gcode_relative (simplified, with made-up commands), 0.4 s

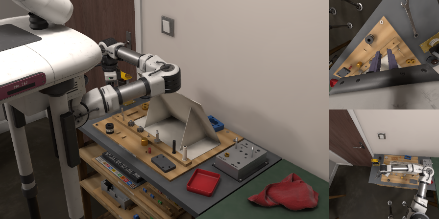R 596 234 165, -1 -1 -100, 57 82 -1, 19. Base. Camera -409 -1055 1018, 63 60 -50, 69 -72 0

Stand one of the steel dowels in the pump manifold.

G91 G1 X27.6 Y-19.2 Z-51.1 A0.1 B0.1 C-5.8 S19.4
